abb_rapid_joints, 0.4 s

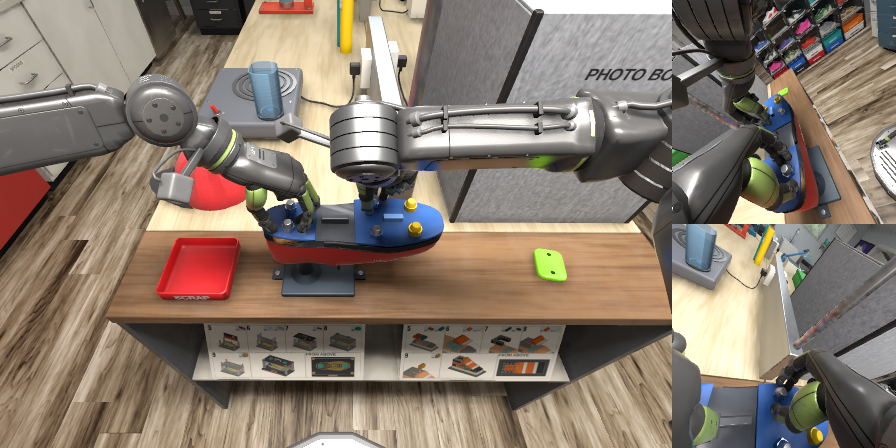R joints 95 22 -93 112 58 -103 112, 474 -61 1006, 4 -1 -100, 90 -44 4, 23, tips 15 28 124, 24 66 125, 6 66 125, -10 40 66, -22 39 59. L joints 99 47 -99 110 111 -49 -24, 424 76 1006, -1 -4 -100, -16 99 -4, 26, tips 15 -26 124, 24 -68 125, 7 -67 125, -10 -41 66, -22 -39 60. Torso joints 427. Base. Head 0 50. Camera 101 1 1392, 64 0 -77, 0 -100 0
T_ROB_R: MoveAbsJ [95.0,22.1,-93.1,111.8,57.7,-103.3,112.4], vmax, fine, tool0;
T_ROB_R: g_MoveTo 23.3;
T_ROB_R: Set_thumb [15.0,27.8,124.1];
T_ROB_R: Set_index [23.5,66.3,125.3];
T_ROB_R: Set_middle [5.7,65.9,125.1];
T_ROB_R: Set_ring [-9.9,39.9,65.8];
T_ROB_R: Set_little [-21.7,39.4,59.1];
T_ROB_L: MoveAbsJ [99.1,47.0,-98.9,110.4,110.5,-49.3,-24.2], vmax, fine, tool0;
T_ROB_L: g_MoveTo 26.5;
T_ROB_L: Set_thumb [15.2,-25.9,124.1];
T_ROB_L: Set_index [23.7,-67.7,125.1];
T_ROB_L: Set_middle [6.6,-67.0,125.0];
T_ROB_L: Set_ring [-9.6,-40.5,65.6];
T_ROB_L: Set_little [-21.5,-39.3,59.7];
Set_torso [427.2];
Set_base [0.0,0.0,0.0];
Set_head [-0.1,50.0];

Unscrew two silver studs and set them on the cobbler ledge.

T_ROB_R: MoveAbsJ [97.4,20.4,-95.5,110.2,60.7,-103.6,116.4], vmax, fine, tool0;
T_ROB_R: g_MoveTo 23.7;
T_ROB_R: Set_thumb [15.1,27.5,124.2];
T_ROB_R: Set_index [23.5,66.4,125.3];
T_ROB_R: Set_middle [5.7,65.6,125.1];
T_ROB_R: Set_ring [-9.9,40.4,65.6];
T_ROB_R: Set_little [-21.6,39.5,59.1];
T_ROB_L: MoveAbsJ [96.4,46.6,-95.5,108.6,112.8,-52.7,-29.7], vmax, fine, tool0;
T_ROB_L: g_MoveTo 26.7;
T_ROB_L: Set_thumb [15.3,-25.7,124.1];
T_ROB_L: Set_index [23.7,-67.7,125.2];
T_ROB_L: Set_middle [6.7,-67.6,125.2];
T_ROB_L: Set_ring [-9.6,-40.6,65.6];
T_ROB_L: Set_little [-21.3,-39.3,59.2];
Set_torso [425.8];
